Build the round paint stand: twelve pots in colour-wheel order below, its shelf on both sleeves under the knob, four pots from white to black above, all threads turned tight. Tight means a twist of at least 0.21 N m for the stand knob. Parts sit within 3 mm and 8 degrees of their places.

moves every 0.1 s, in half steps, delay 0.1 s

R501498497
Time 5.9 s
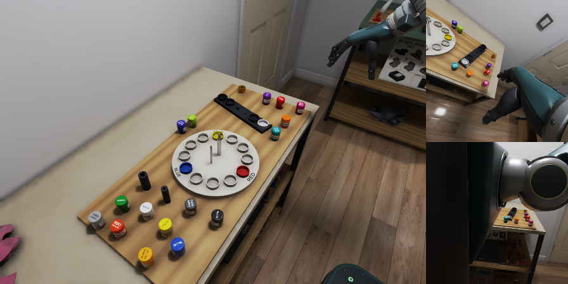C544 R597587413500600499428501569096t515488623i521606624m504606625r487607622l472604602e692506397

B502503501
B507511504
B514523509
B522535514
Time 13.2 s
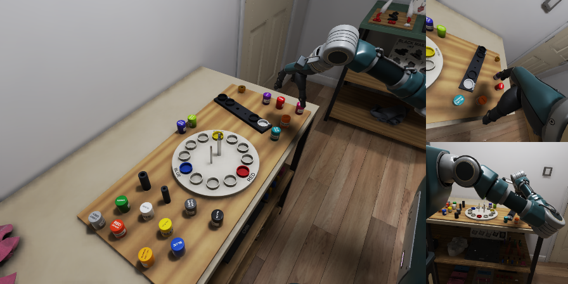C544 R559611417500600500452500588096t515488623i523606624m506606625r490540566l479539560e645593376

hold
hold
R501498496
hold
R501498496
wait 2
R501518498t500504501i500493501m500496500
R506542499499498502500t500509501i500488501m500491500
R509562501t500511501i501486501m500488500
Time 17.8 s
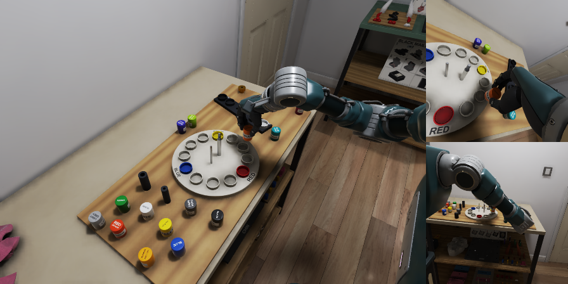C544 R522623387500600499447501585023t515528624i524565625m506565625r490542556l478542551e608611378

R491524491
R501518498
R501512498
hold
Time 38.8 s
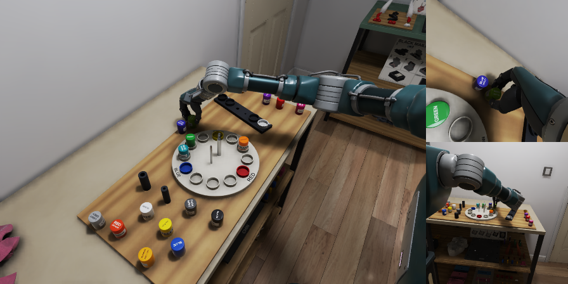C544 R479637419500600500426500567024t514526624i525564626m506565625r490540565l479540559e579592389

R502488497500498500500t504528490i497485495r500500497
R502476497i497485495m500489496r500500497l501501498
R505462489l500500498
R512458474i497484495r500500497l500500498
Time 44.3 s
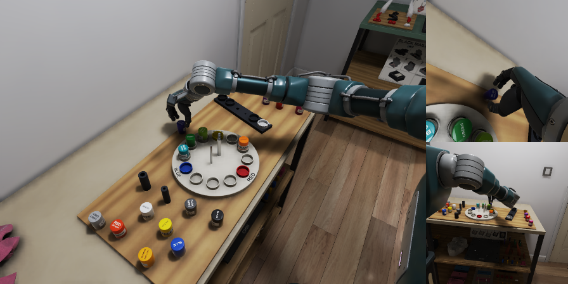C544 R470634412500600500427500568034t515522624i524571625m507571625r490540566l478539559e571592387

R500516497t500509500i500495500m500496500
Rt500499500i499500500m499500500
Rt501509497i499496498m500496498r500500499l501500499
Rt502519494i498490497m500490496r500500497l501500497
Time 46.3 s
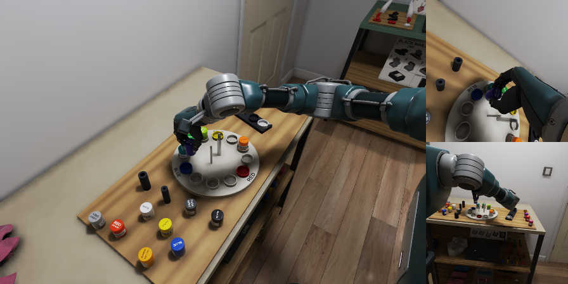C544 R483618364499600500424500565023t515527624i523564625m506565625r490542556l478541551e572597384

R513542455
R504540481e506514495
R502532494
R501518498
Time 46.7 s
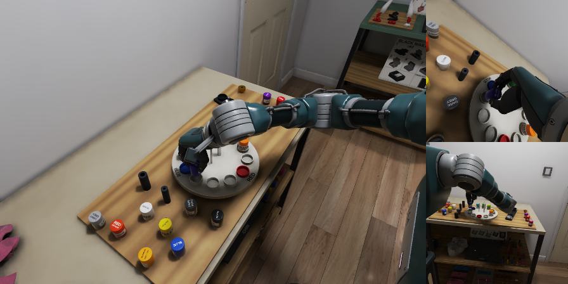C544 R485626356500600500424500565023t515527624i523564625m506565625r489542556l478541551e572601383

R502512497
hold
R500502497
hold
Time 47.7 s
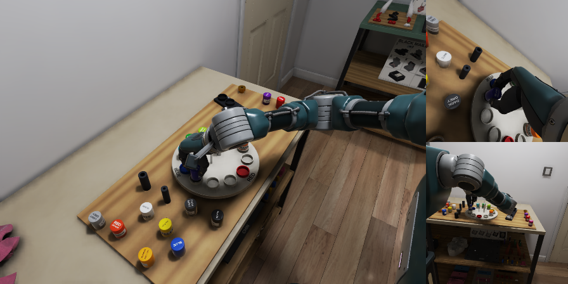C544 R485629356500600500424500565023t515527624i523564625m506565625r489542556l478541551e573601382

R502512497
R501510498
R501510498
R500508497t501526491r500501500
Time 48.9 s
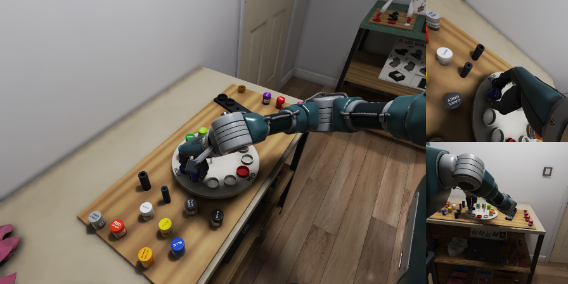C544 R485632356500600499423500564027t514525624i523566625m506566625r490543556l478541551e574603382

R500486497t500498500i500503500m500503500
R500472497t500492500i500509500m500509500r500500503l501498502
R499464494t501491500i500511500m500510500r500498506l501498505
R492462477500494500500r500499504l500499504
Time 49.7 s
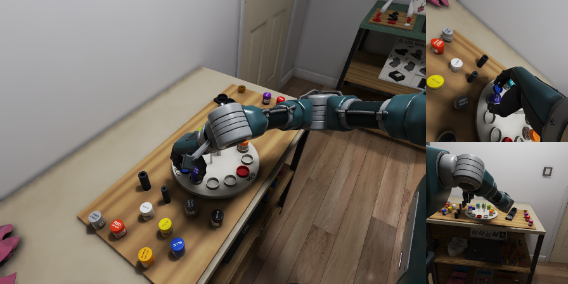C544 R481623347500600499417501555049t515515624i523578625m506578625r490540564l478539556e565599380

R474500434500466500500r500500502
R474502434500466500500l501500502
R474502434500466500500
R471504432500468500500
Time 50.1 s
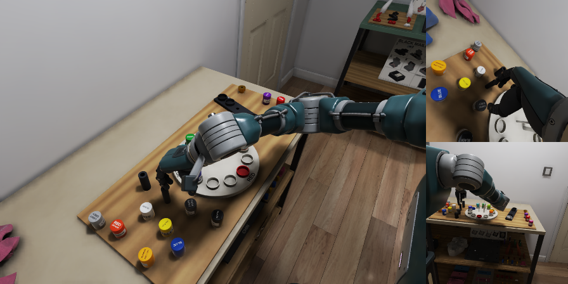C544 R475623334501600499406501534049t515515624i523578625m506578625r490540566l479539558e559599376

R471508432499470502500l500500501
R475514440499476502500
R483520455500486500500e482502484
R492524474500494500500
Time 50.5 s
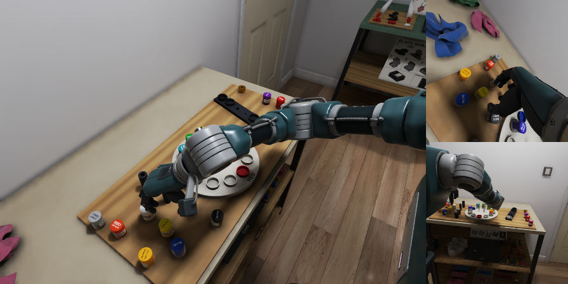C544 R469625321500600499401501515049t515515624i523578625m506578625r490540566l479539559e553600371

R497524490
R501520498
R500512500
hold
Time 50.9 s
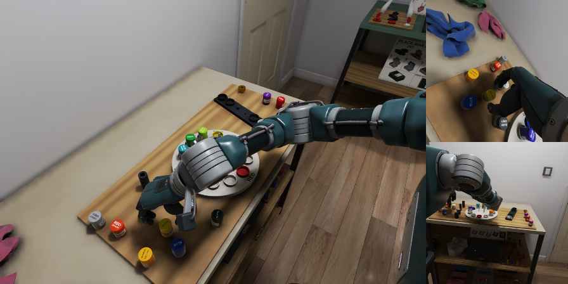C544 R469630319501600499401501513049t515515624i523578625m506578625r490540566l479539560e553601371

hold
hold
R502512497t500503500i500497500m500497500
R501524496500500503500t500509500i500492500m500492500
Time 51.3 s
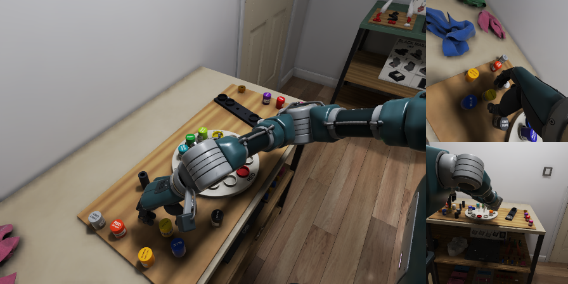C544 R468631319500600499401500513048t515516624i523578625m506578625r490540566l479539560e554602370

R500530497t500512500i500488500m500488500
R501526498t500511500i500488500m500488500
R501516498t500510500i500490500m500490500
Rt500499500i500499500m500499500
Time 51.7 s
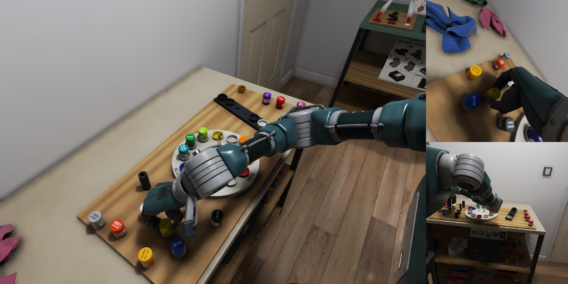C544 R468636319499600499401499513025t515526625i524566626m506566626r490540566l479539560e556604370

Rt501509497i499496498m500496498r500500498l500500499
Rt502520494i499491497m500492496r500500497l501500497
Rt503527490i498487495m500488494
R501490496501498498500r500500497l501501497
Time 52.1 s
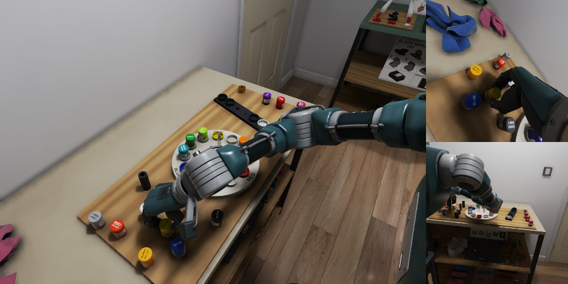C544 R468636319499600499401499513023t515528624i524565625m506565625r490540564l479539557e556604370

R500476497t502527491i498486496m499487495r500500497
R500454500500498500500t502526491l500500498
R504438505r500500497l500500498
R513426527500502500500
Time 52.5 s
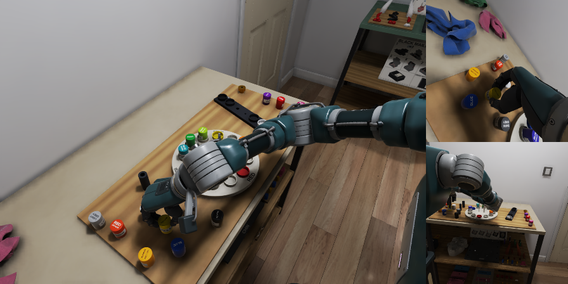C544 R469628320500600499401500512023t515528624i524565625m505565625r490540561l479540555e554601371

R522424548500508500500r500501497l500501498
R530436574500514500500e530464547
R536452586500516500500
R539468596501520498500r500501498l500501498
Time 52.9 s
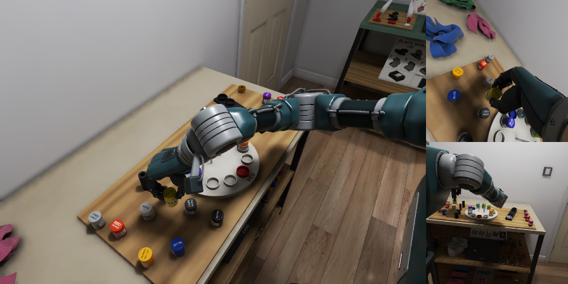C544 R474615334499600499402500520022t515528624i524565625m505565625r490541558l478541553e559595380

R541476597501522498500
R541478597501524498500
R541478597500526500500r500501499
R539480595500528500500
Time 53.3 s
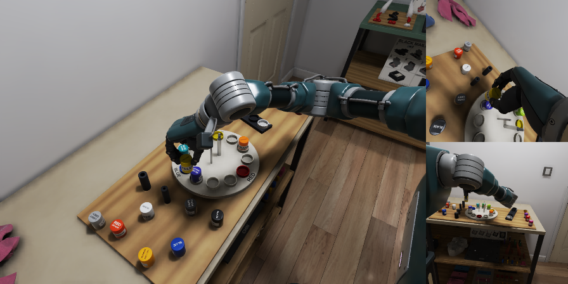C544 R483610355500600499407500537022t515528624i524565625m505565625r490542556l478542551e572592387

R541480597500528500500e558476530
R541478597501526498500
R541478597501524498500
R541480597500524500500
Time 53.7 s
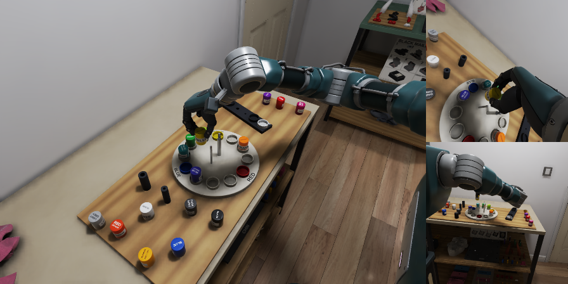C544 R491606375500600499415501553022t515528624i524565625m505565625r490542556l478542551e584587393

R542488595500522500500
R539508593501520498500
R535532585503516500500
R527558562502510501500
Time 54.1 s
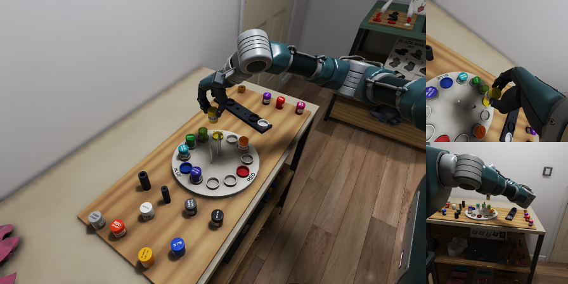C544 R499608395500600499424501565022t515528624i524565625m505565625r490542556l478542551e595585395

R517578537
R508578513500502500500
R502564501e515514493
R500546497
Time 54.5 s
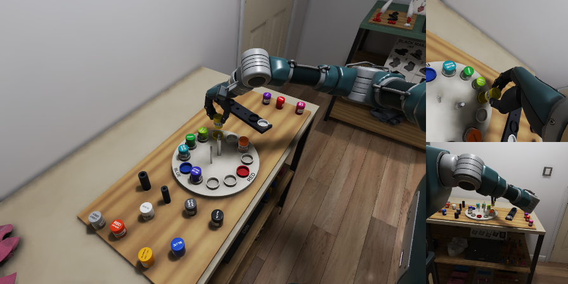C544 R501623400500600499425501567022t515528624i524565625m505565625r490542556l478542551e601589394

R500532497
R500518497
R500510497
hold
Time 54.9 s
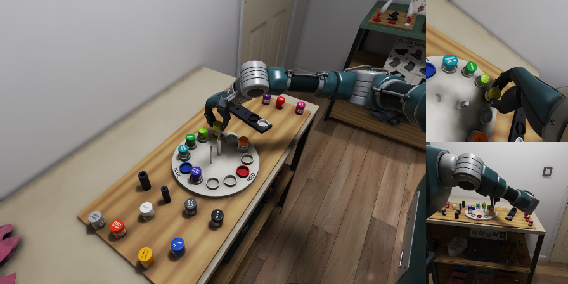C544 R501628400500600499425500567022t515528624i524565625m505565625r490542556l478542551e602590393

hold
hold
R501500496
R501504496503500500500
R501508496
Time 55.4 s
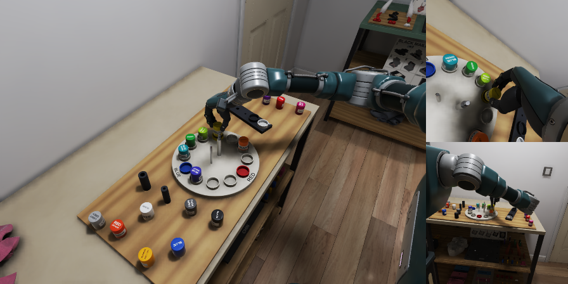C544 R501629400500600500426500567022t515528624i524565625m505565625r490542556l478542551e602591393

R500510497
R501510498
R501510498
R501510498
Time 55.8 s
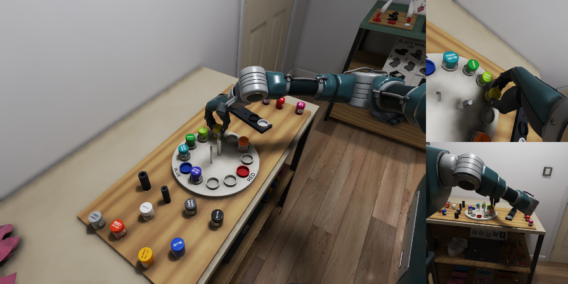C544 R501631400500600500425500567022t515528624i524565625m505565625r490542556l478542551e602592392

R500510497
R501506496
hold
hold
R500498497500500500500
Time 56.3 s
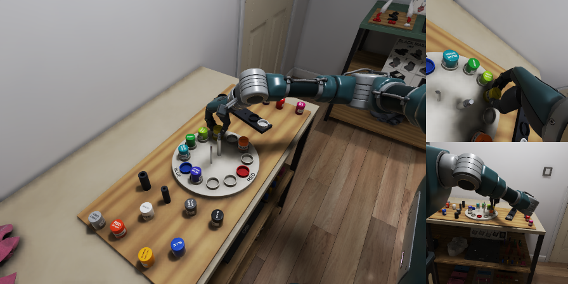C544 R501632400500600500426500567022t515528624i524565625m505565625r490542556l478542551e602592392

hold
hold
hold
Rt502526490i498485495r499501500
R501502498t501516495i499491497m501492497r500501500
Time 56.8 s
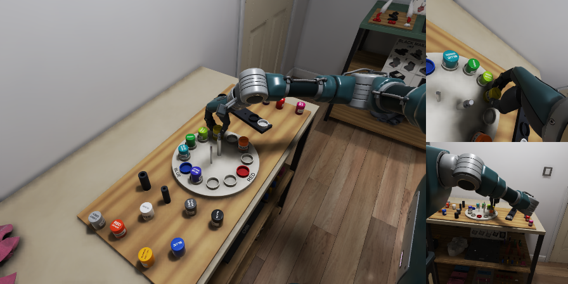C544 R501632400500600500426500567022t515528624i524565625m505565625r490542556l478542551e602592392

R502504497t500503500i500498500m500499500r501500500
R502504497498498499500t500499500i500501500m500501500r500499500
Rt500499500i500502500m499502500
R501502498t500499500i499502500m500502500
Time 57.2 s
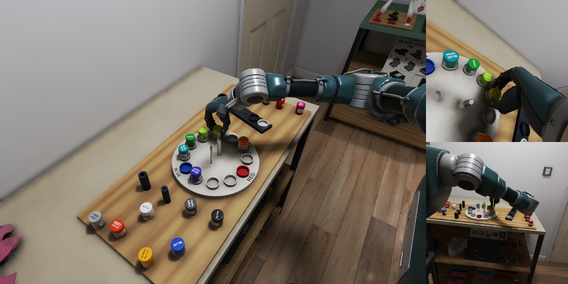C544 R501632400500600500425500566026t515526624i524566626m506567625r490542556l478542551e602592392

R501494498t500498500i499503500m500502500
R500482497t500493500i499508500m500507500r500500502l500499502
R501468496t500490500i500511500m500510500r500499504l500499503
R509464504502502501500i500508500l501497504
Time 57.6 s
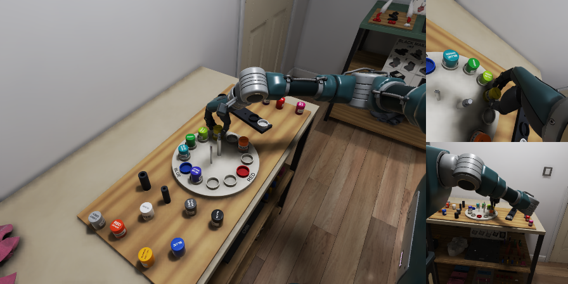C544 R501630400500600499425500566036t515522624i523572626m505572625r490542557l478541552e602591393

R529468528500506500500m501504500r500499506l501499505
R549478551500514500500
R568488570500520500500r500500504l500500503
R575494577500526500500r500500502
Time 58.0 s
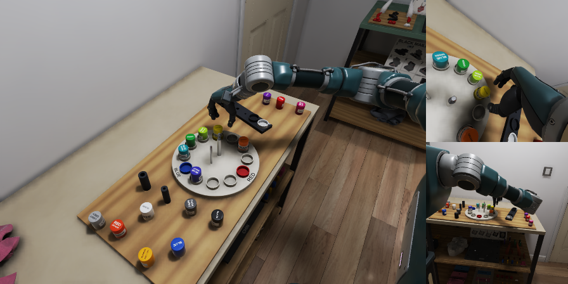C544 R508625408500600500430500571048t515515624i523578626m506578625r490540564l479539557e610586394

R580496581500530500500r500500502l500500502
R580496581500534500500
R580498581500534500500e550462499
R577498581501534498500
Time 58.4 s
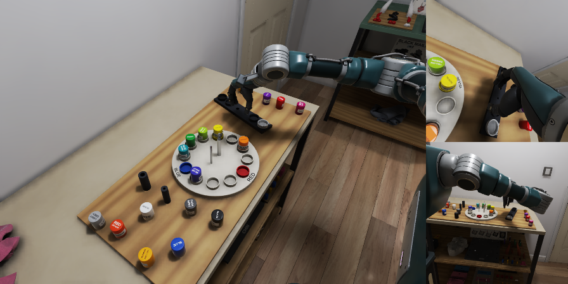C544 R524624425500600499447501585048t515515624i523578626m506578625r490540566l478539559e622580394

R579496582501534498500
R577498578500532500500
R575498577502528501500
R568504570503522500500
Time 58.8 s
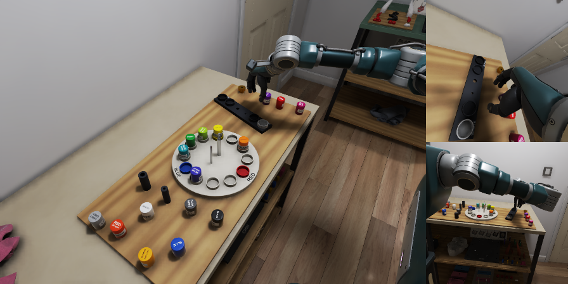C544 R540624442500600499468501595048t515515624i523578626m506578625r490540566l478539559e629574393

R554512554501514498500
R535520533500508500500
R517522515
R506522502
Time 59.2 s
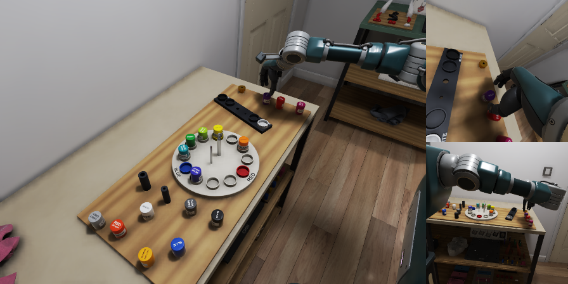C544 R550628452500600499477501597048t515515624i523578626m506578625r490540566l478539559e632573392

R500516497
R500510497
hold
hold
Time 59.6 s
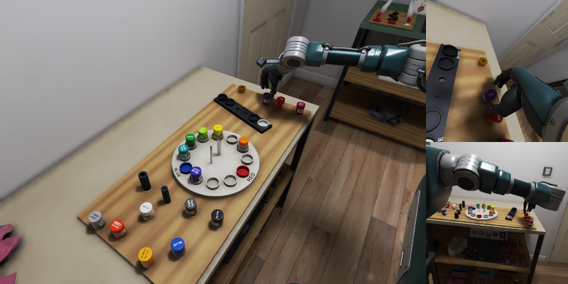C544 R550631453500600500477500597048t515515624i523578626m506578625r490540566l478539559e632574392

hold
R500512497t500505500i500495500m500496500
R498524496t500510500i500490500m500490500
R498530496t500512500i500488500m500488500
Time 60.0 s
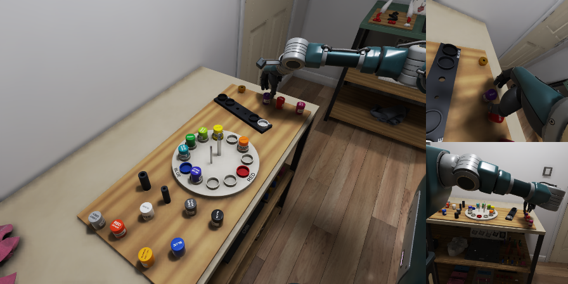C544 R550633453500600500477500597040t515519624i523573626m506574625r490540566l478539559e631575392

R500526497t500511500i500487500m500488500
R501516496t500509500i500494500m500495500
Rt501500500i500499500m500499500
Rt501510497i499495498m500495498r500500499l501500499
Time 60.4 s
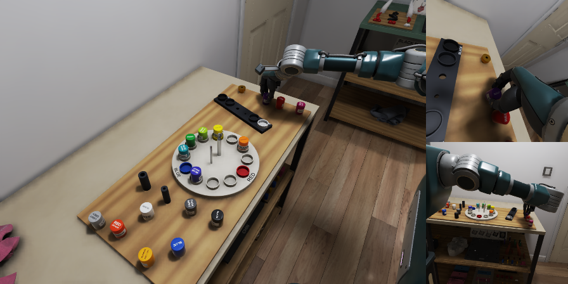C544 R550637453500600500477500597026t515526625i524566626m506566626r490540566l478539559e631576392

Rt502520493i498489496m499489495r500500497l501500497
R501500496t503527490i498485495m499486494
R502488497r500500497l501500497
R501476496500502497500t503527490i498485495m500486494r500500497l501500498
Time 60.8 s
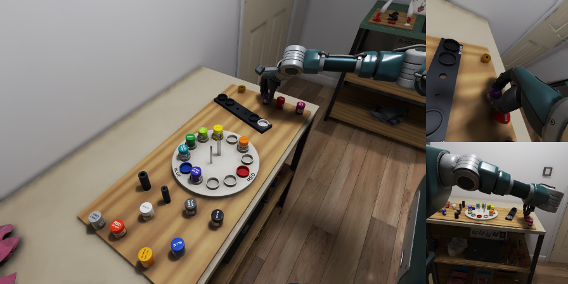C544 R550637452500600499477500597023t515528624i524565625m506565625r490540563l479539556e631576392

R492458487l500500498
R485448469500500500500r500500497l500500498
R472446443
R459452421r500501497l500501498
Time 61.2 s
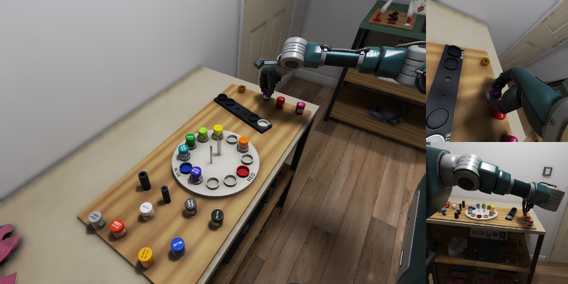C544 R547627447500600500477500597023t515528624i524565625m506565625r490540560l479539554e631574392

R450462406
R449468403e472512507
R449470403r499501498l500501498
R449472403
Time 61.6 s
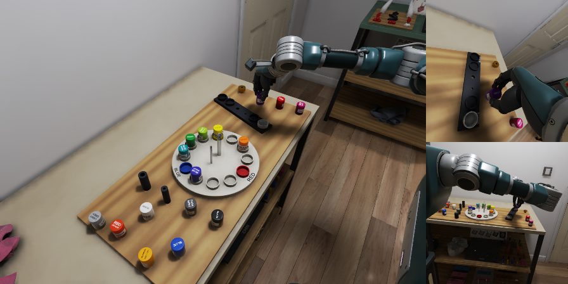C544 R537620428500600500477500597023t515528624i524565625m506565625r490541557l479541552e626577393

R450472402
R450472402r500502499l500501500
R449472403
R449474403
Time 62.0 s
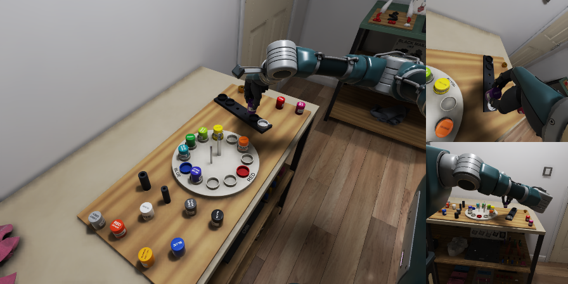C544 R526615408500600500477500597023t515528624i524565625m506565625r490543556l478542551e613584394

R449472403500498500500e418522500
R450470402e414506502
R450470402e412482508
R449472401e411440517
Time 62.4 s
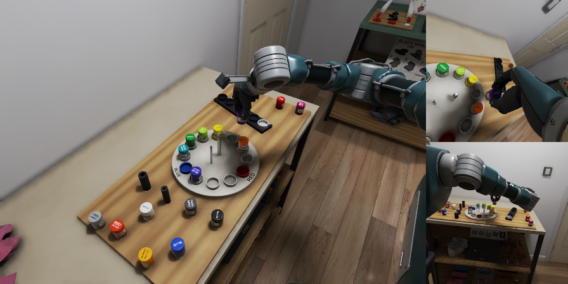C544 R516609389500600500476500597023t515528624i524565625m506565625r490543556l478542551e595585395

R449472403497498500500e409404516
R451472405e410396508
R452476403498500499500e403408494
R450484402e399426478
